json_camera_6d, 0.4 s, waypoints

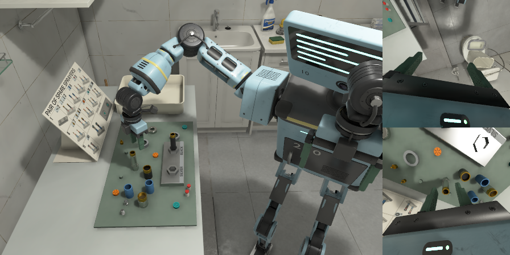R -211 61 1125, 2 76 64, 67 47 -58, 43. L 298 95 606, 0 77 64, 85 33 -40, 110. Base. Camera 912, 0 -77 -64
{"right": {"position": [-0.211, 0.061, 1.125], "rotation": [0.744, -0.440, 0.502, 0.668, 0.472, -0.576], "gripper": 0.043}, "left": {"position": [0.298, 0.095, 0.606], "rotation": [0.522, -0.547, 0.655, 0.853, 0.332, -0.402], "gripper": 0.110}, "base": [0.000, 0.000, 0.000]}

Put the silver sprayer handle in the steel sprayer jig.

{"right": {"position": [-0.235, 0.080, 1.125], "rotation": [0.771, -0.418, 0.481, 0.637, 0.494, -0.592], "gripper": 0.043}, "left": {"position": [0.298, 0.094, 0.605], "rotation": [0.522, -0.548, 0.654, 0.853, 0.332, -0.403], "gripper": 0.110}, "base": [0.000, 0.000, 0.000]}
